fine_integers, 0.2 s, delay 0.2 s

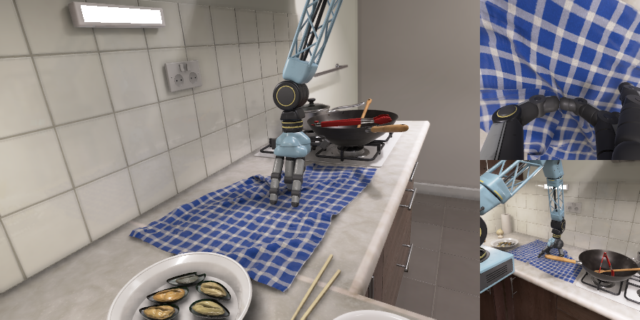R 651 -31 6, -1 8 -100, -12 99 8, 0, tips 0 -12 158, 30 110 168, 0 7 160, -30 110 167. Camera 310 746 390, 53 -79 -31, -84 -52 -12
65063,-3107,590,1882,-31327,-1335,0,0,-1223,15835,3034,11040,16801,0,721,16036,-3034,10991,16718

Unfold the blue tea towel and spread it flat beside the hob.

65304,-3389,2120,1878,-31327,-1337,0,0,-454,15361,3034,9763,17584,0,-637,15265,-3034,9977,17393
